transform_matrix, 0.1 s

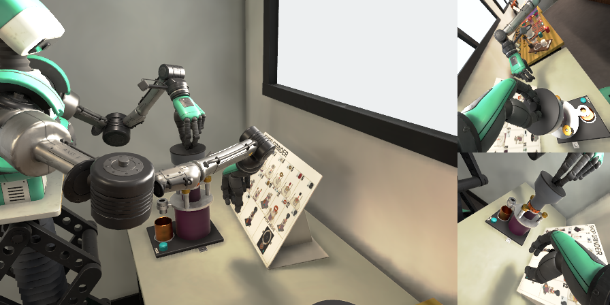R 483 -209 202, 0 -1 -100, 0 100 -1, 30, tips 15 24 125, 23 69 125, 6 69 125, -10 40 66, -22 39 59. L 421 1 313, -2 -1 -100, -21 98 -1, 18, tips 14 -30 125, 24 -62 126, 6 -64 126, -10 -43 56, -22 -42 51. Base. Camera 172 -972 651, 34 87 -35, 93 -37 -2
right matrix: -1.000 0.001 -0.004 0.483 0.001 1.000 -0.005 -0.209 0.003 -0.005 -1.000 0.202; gripper: 0.030; thumb: 0.015 0.024 0.125; index: 0.023 0.069 0.125; middle: 0.006 0.069 0.125; ring: -0.010 0.040 0.066; little: -0.022 0.039 0.059
left matrix: -0.977 -0.215 -0.015 0.421 -0.215 0.977 -0.009 0.001 0.017 -0.006 -1.000 0.313; gripper: 0.018; thumb: 0.014 -0.030 0.125; index: 0.024 -0.062 0.126; middle: 0.006 -0.064 0.126; ring: -0.010 -0.043 0.056; little: -0.022 -0.042 0.051
base: 0.000 0.000 0.000

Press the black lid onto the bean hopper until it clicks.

right matrix: -1.000 0.001 -0.004 0.483 0.001 1.000 -0.005 -0.209 0.004 -0.005 -1.000 0.202; thumb: 0.015 0.024 0.124; ring: -0.010 0.040 0.065; little: -0.021 0.039 0.060
left matrix: -0.975 -0.223 -0.015 0.422 -0.223 0.975 -0.009 0.003 0.017 -0.006 -1.000 0.327; gripper: 0.030; thumb: 0.015 -0.023 0.125; index: 0.024 -0.069 0.126; middle: 0.006 -0.070 0.126; ring: -0.010 -0.041 0.059; little: -0.021 -0.040 0.053
